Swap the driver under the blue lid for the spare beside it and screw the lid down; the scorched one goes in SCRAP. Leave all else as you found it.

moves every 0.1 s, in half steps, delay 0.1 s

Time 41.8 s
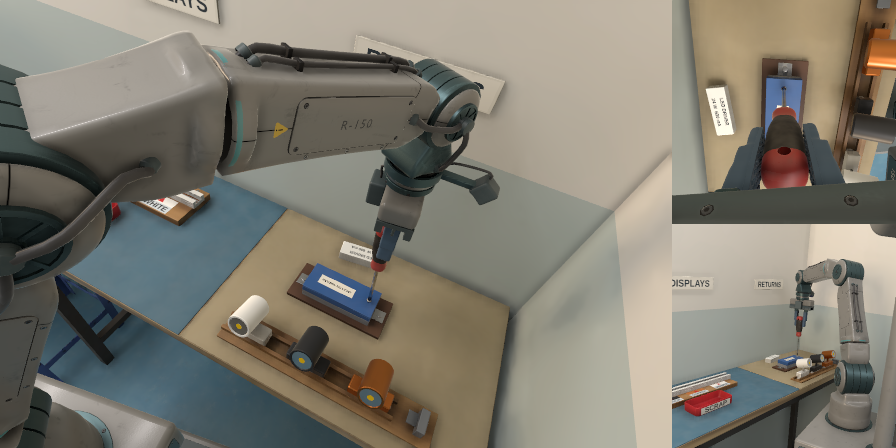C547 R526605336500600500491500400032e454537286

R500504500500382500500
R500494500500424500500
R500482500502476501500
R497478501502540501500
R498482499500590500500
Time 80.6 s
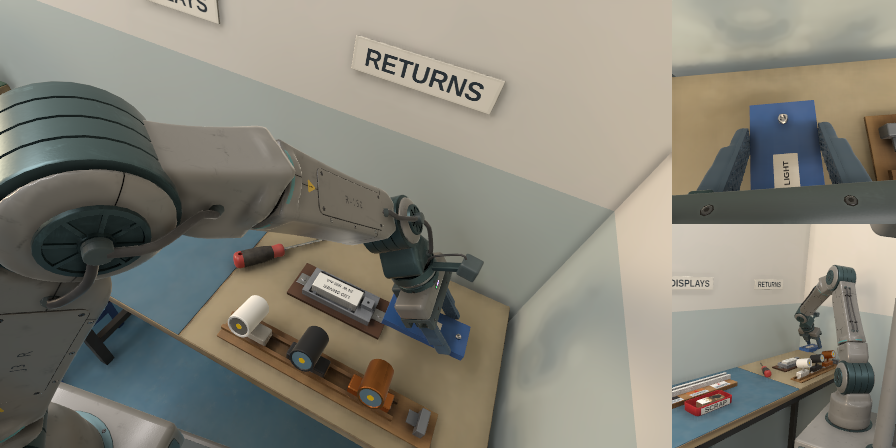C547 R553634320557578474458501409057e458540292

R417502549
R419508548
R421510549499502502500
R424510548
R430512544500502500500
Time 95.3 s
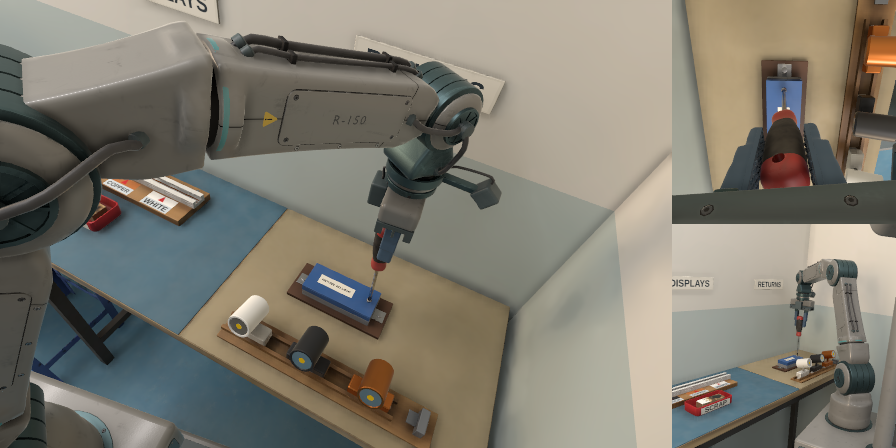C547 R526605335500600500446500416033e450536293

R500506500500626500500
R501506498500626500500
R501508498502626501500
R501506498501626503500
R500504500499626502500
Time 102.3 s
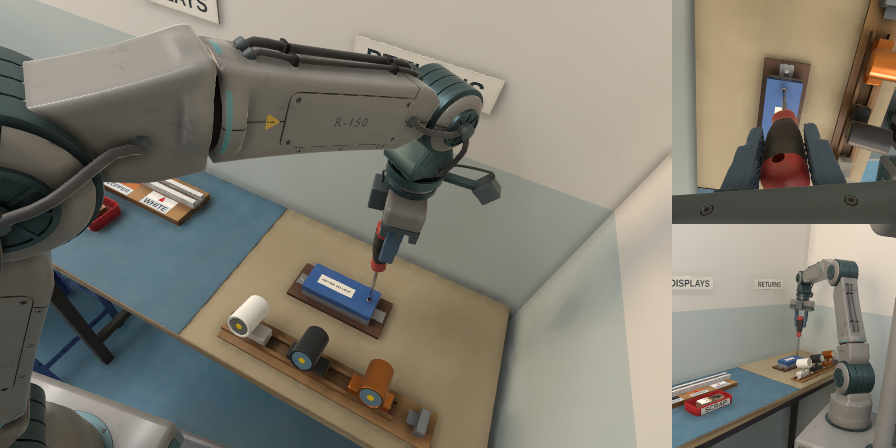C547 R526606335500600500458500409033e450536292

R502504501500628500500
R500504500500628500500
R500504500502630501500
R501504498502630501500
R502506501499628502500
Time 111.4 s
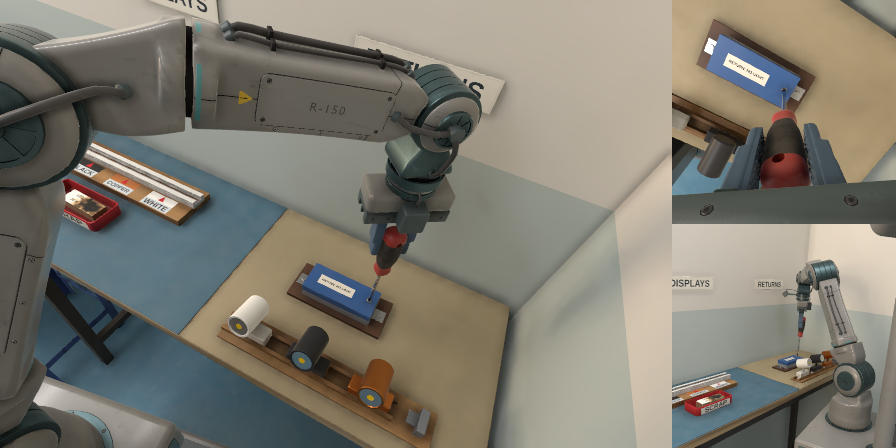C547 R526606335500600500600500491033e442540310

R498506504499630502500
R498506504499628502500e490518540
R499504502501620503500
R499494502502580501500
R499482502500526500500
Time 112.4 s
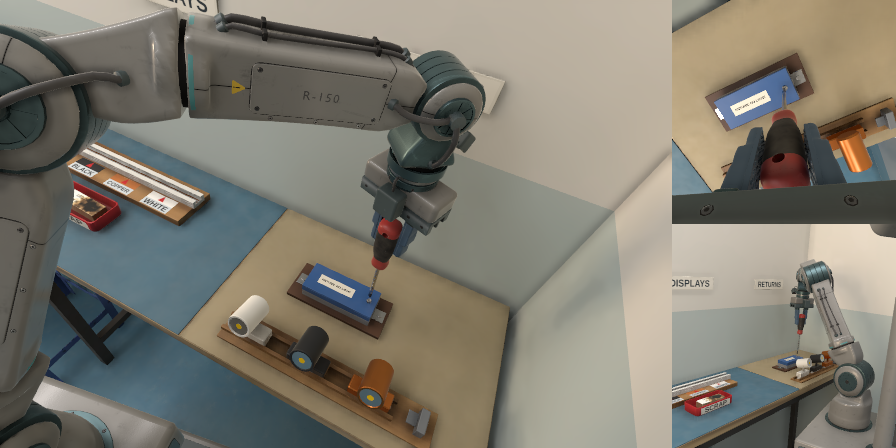C547 R526602335500600500577500436033e441541313

R501496498500378500500
R501498498498378499500
R501500498498380499500
R501500498500378500500
R503500499500378500500
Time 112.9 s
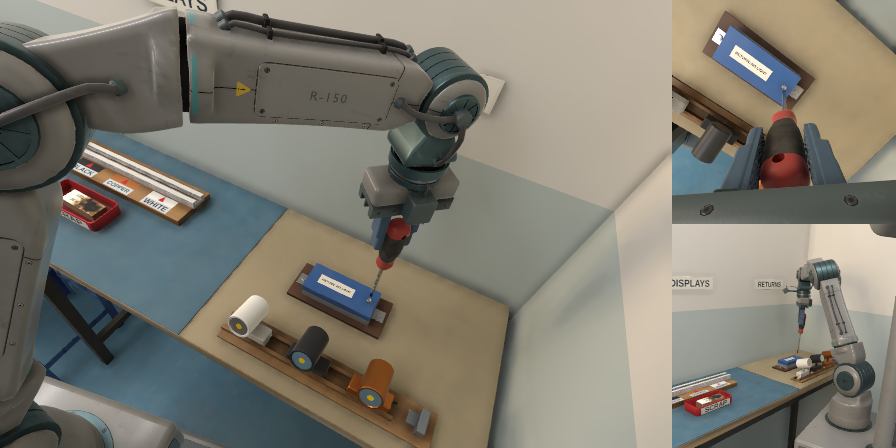C547 R526602335500600500593500536033e443539306

R502498501501378498500
R502498501501378498500
R502498501498378499500
R501500503498378499500
R500500504498378499500
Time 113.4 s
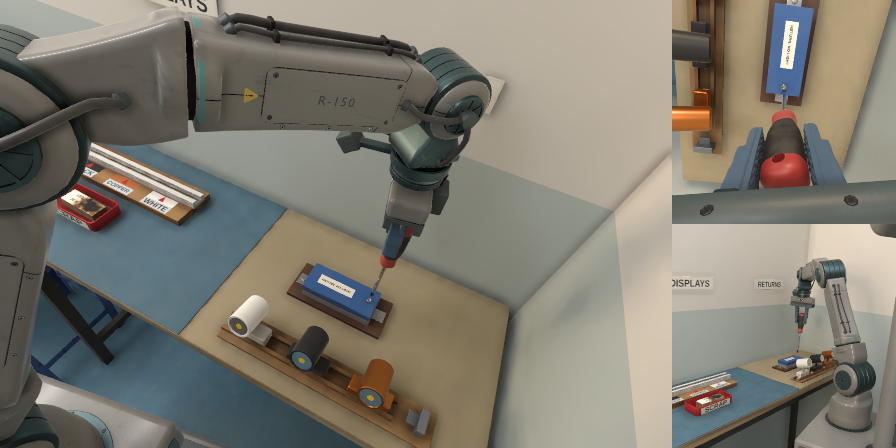C547 R527602335500600500502500600033e446537301

R499500502501378498500
R501500503500378500500
R499498502498378499500
R498498504499378497500
R496498503501378498500
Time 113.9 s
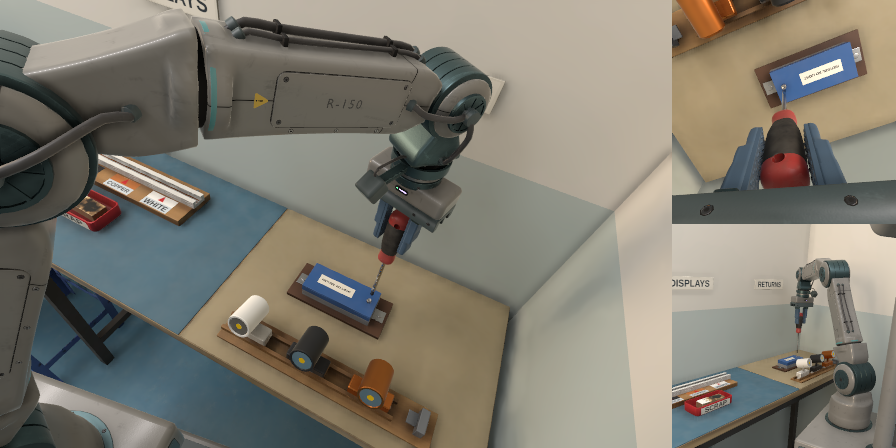C547 R527602336500600500413500549033e448537297

R496498500500378500500
R496500503498386499500
R497500501499426497500
R497500501501470498500
hold
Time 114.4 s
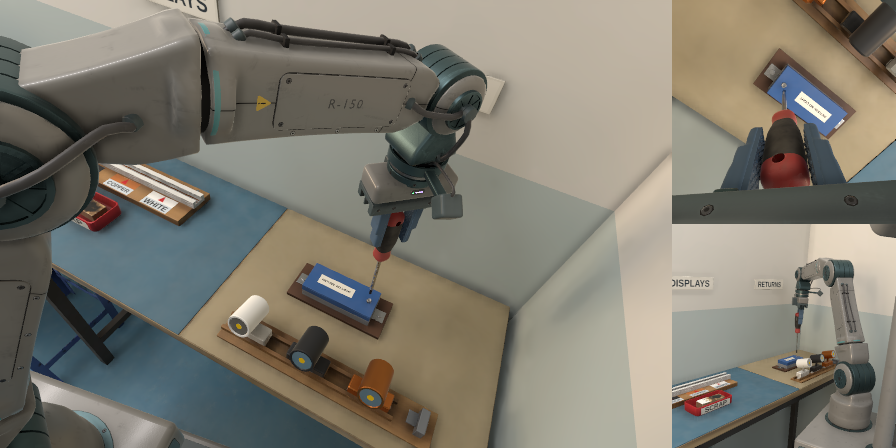C547 R526601336500600500406500466033e448536295

hold
R502508496
R502516492
R503518493
R502514496
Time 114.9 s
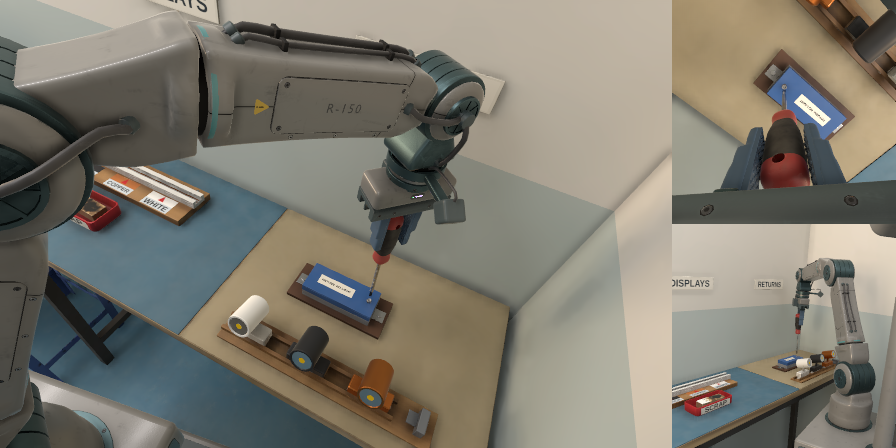C547 R526604336500600500406500465033e448536294

R500514500
R500512500499508502500
R500508500499546502500
R500504500500590500500
R498504499500618500500
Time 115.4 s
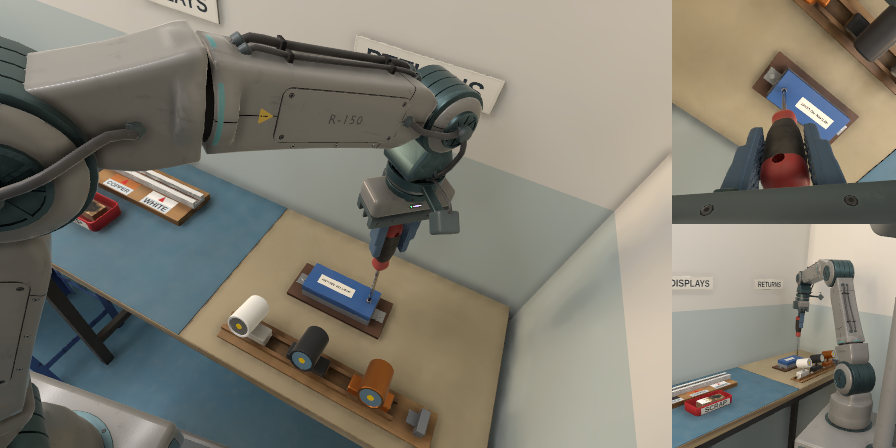C547 R527606335500600500401500485033e448537296

R500504500499624502500
R501504498501624503500
R500504500501624503500
R498504499500624500500
R498504499499624502500
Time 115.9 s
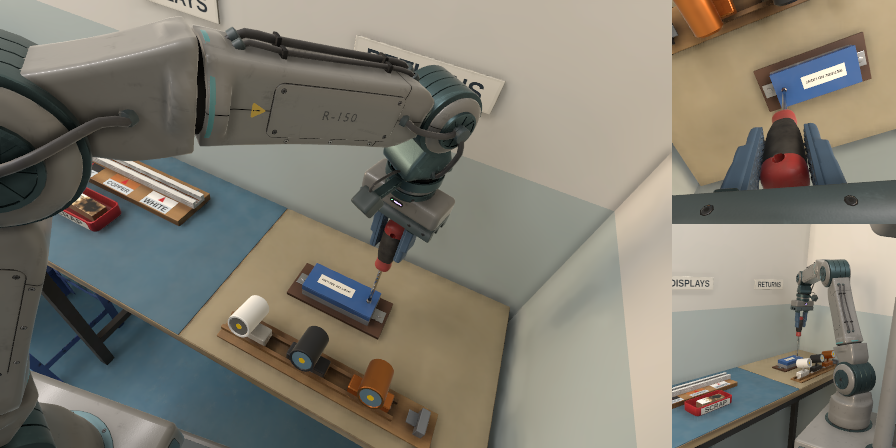C547 R526606335500600501431500573033e447537298

R498504499501624503500
R500504500501624503500
R499504502501624503500e491506527
R497506501501624503500
R497506501501624503500
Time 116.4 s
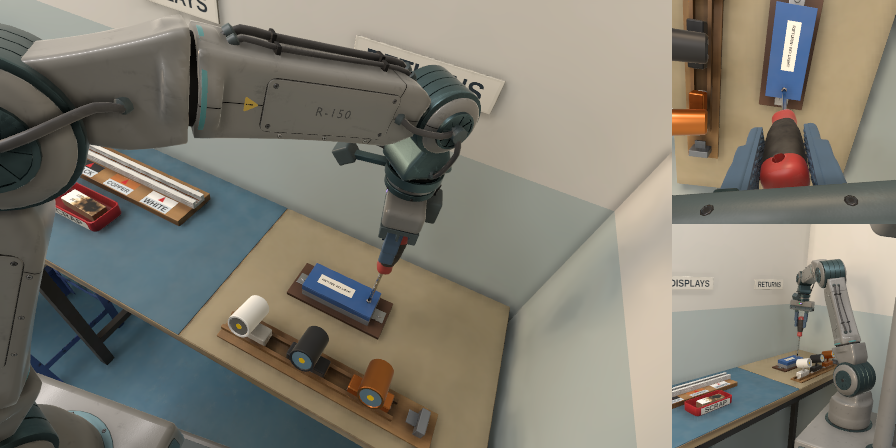C547 R526606335500600500541500591033e444538304

R499506502501624503500
R499506502501624503500
R499506502501624503500
R499506502501624503500
R499506502501624503500
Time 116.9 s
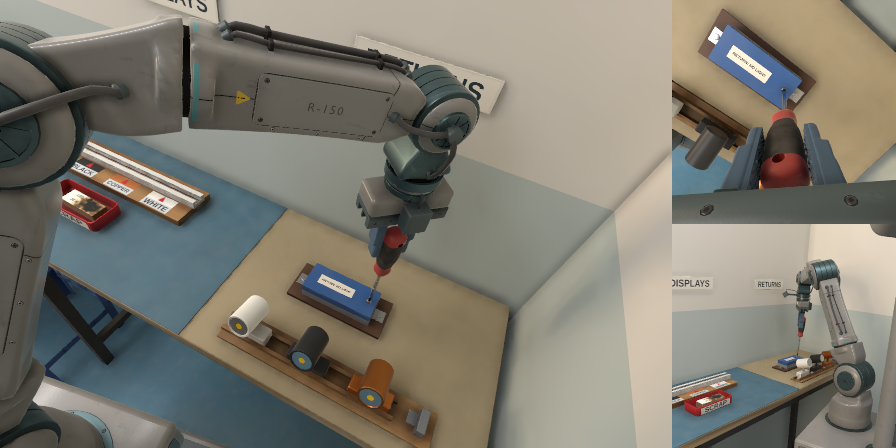C547 R526606335501600500599499517033e442539308

R499506502501624503500
R499506502501624503500
R501506503501624503500
R500504504499616502500
R498494504500576500500
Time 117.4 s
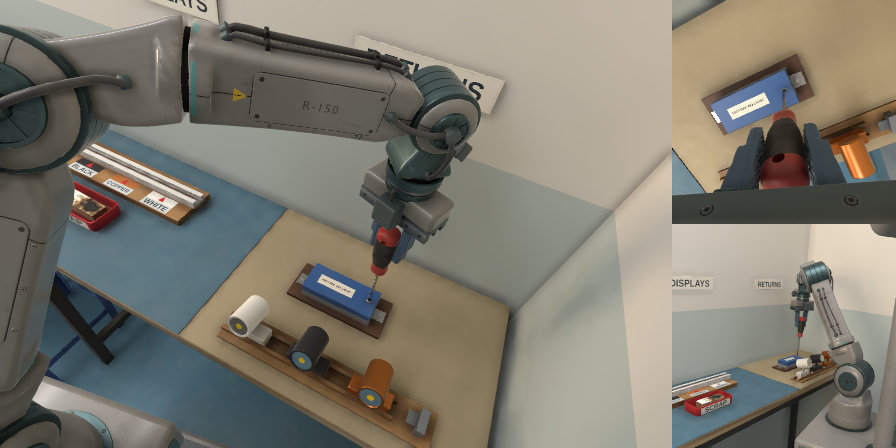C547 R526606335500600500553500415033e440543317

R499482502500524500500
R498478499502458501500
R499484497500408500500
R499490497501384498500
R501490498501380498500
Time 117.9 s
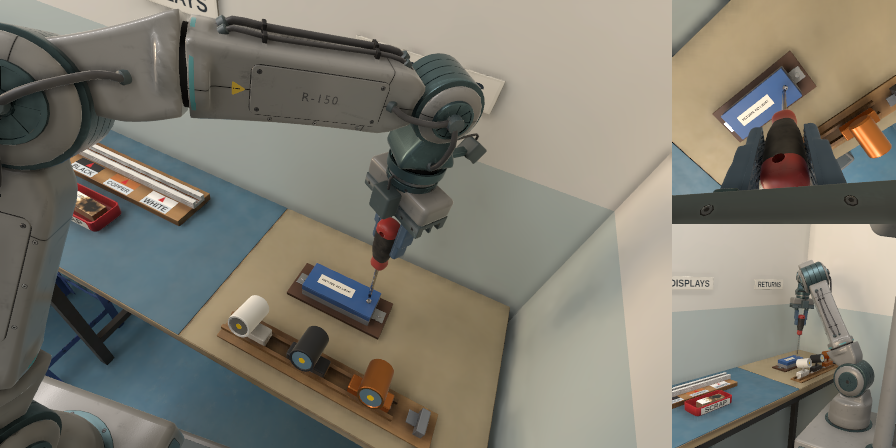C547 R526603335500600500560500420033e440542315

R501492498500378500500
R501496498498378499500
R498500499498378499500
R499500497501378498500
R503500499500378500500
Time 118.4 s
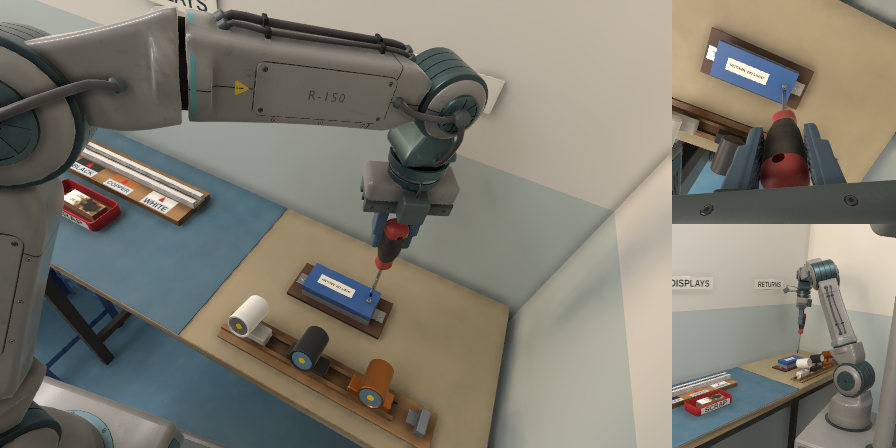C547 R526602335500600500597500525033e443538306

R503500499500378500500
R502500501498378499500
R502498501501378498500
R502498501501378498500
R502500501498378499500
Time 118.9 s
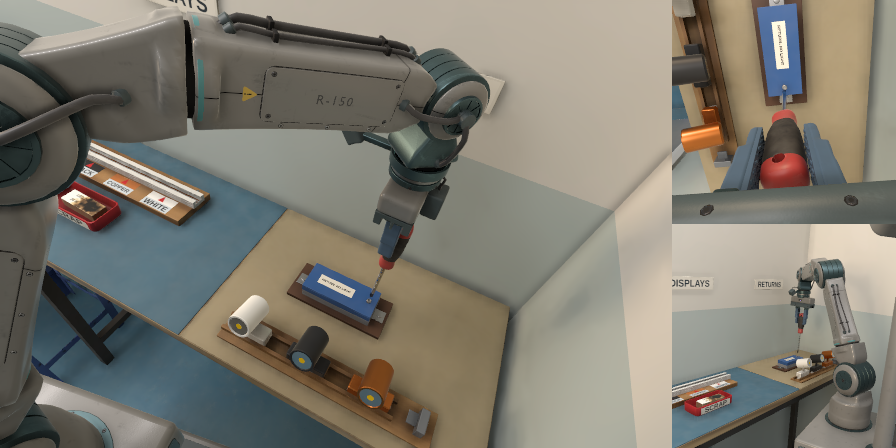C547 R527602335500600500534500594033e445538303

R501500503498378499500
R500498504498378499500
R501498503501378498500
R498498504501378498500
R496500503498378499500
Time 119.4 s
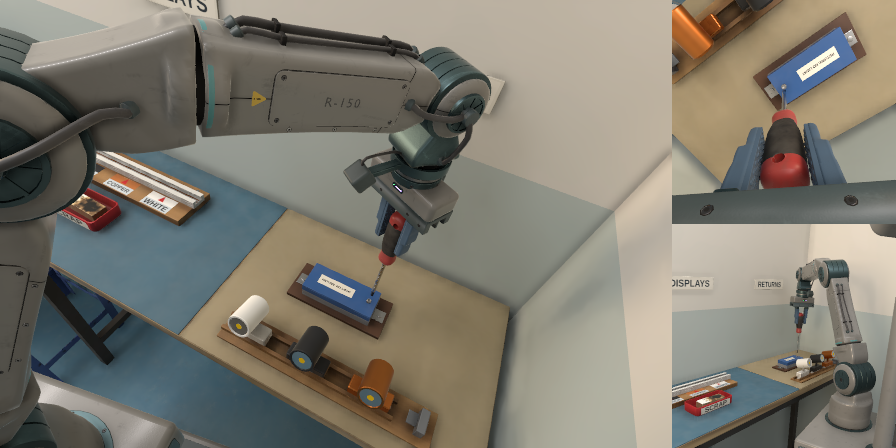C547 R527602336500600500426500567033e447537298

R496500503498378499500
R497500501498378499500
R497498501501386498500
R497500501501426498500
R497500501500470500500
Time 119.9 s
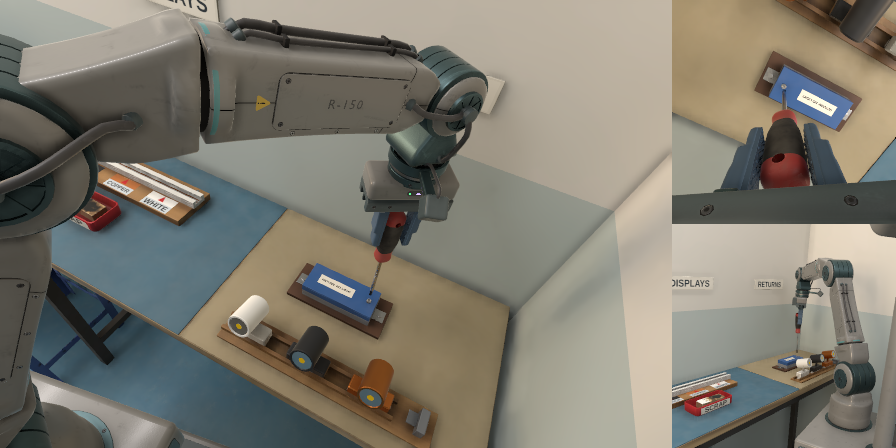C547 R526602336500600500404500472033e448536295

hold
hold
R502508496
R503516493
R503518495
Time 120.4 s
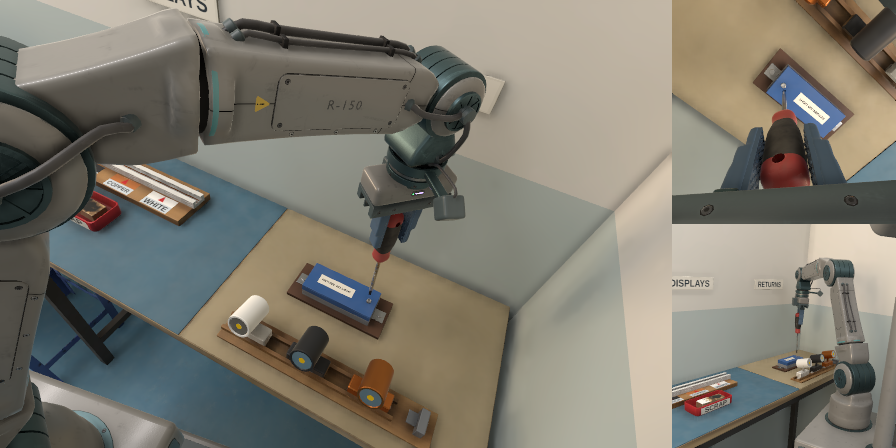C547 R526603336500600500406500466033e449536295

R501514498
R500512500
R500512500500506500500
R500508500500544500500
R500504500500588500500
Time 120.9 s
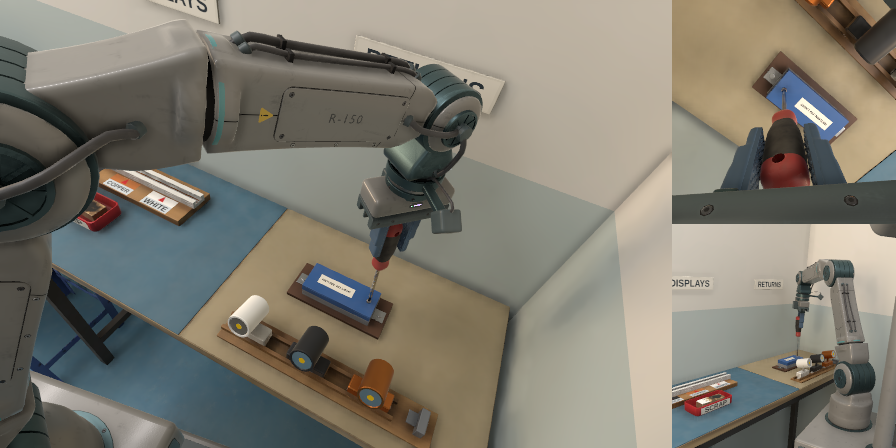C547 R526606335500600500405500468033e449537295

R500504500502612501500
R500504500502618501500
R500504500501618503500
R500504500499618502500
R500504500501618503500
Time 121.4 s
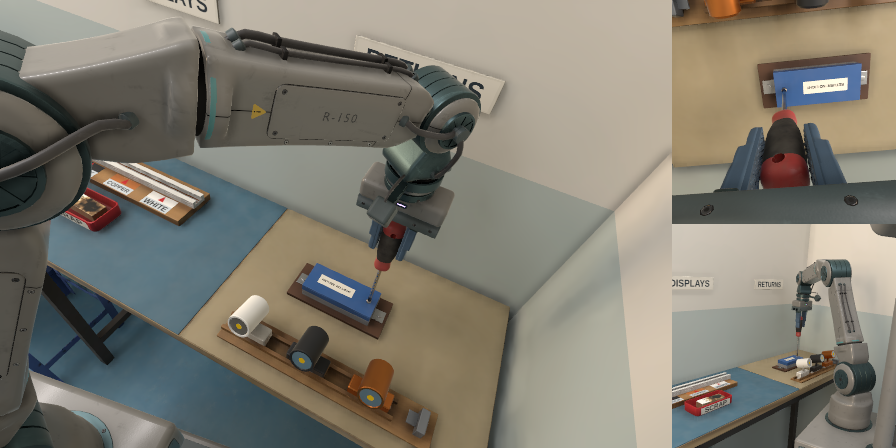C547 R526606335500600500421500562033e447537298

R500504500502620501500e490504522
R500504500501620503500
R499504502499618502500
R499504502499618502500
R497504501502618501500
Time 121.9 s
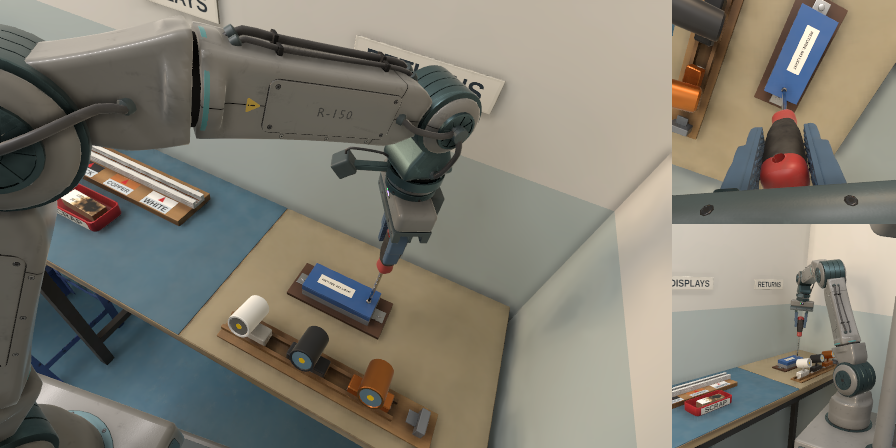C547 R526606335500600500513500599033e445538303

R497504501502618501500
R499504502501618503500
R499506502501618503500
R499506502501612503500
R499506502502574501500
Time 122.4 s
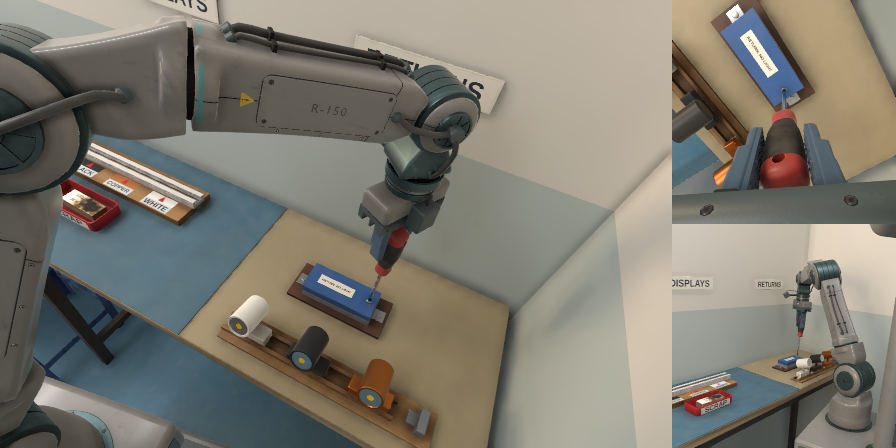C547 R526606335500600500591500541033e443539308

hold
hold
hold
R499506502502552501500
R499506502502592501500
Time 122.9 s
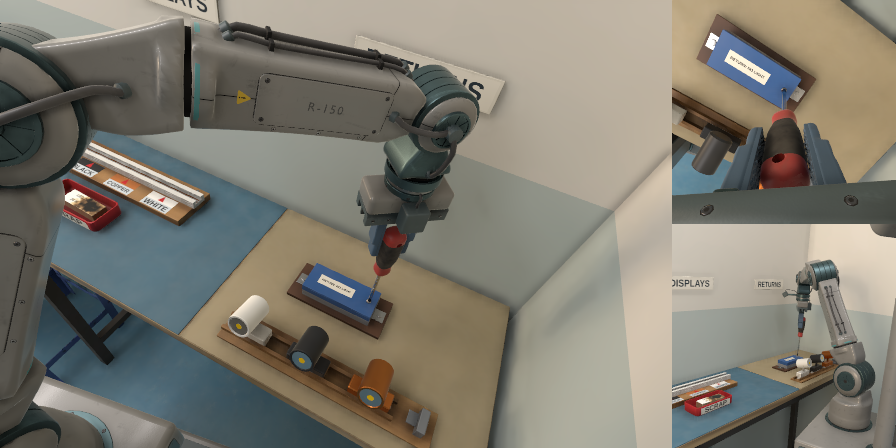C547 R526606335500600500598500520033e442539309

R499506502502576501500
R499506502502534501500
hold
hold
R501506503501552503500
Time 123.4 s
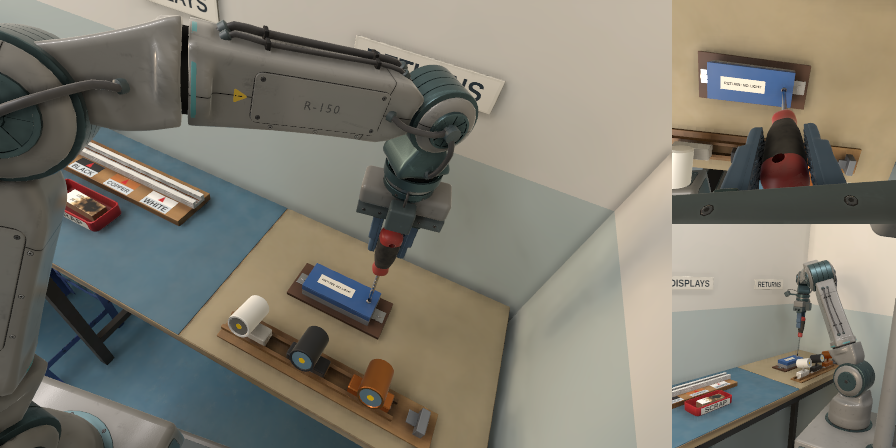C547 R526606335501600500597499476033e441540311

R501506503501592503500
R501506503501578503500
hold
hold
R499506502
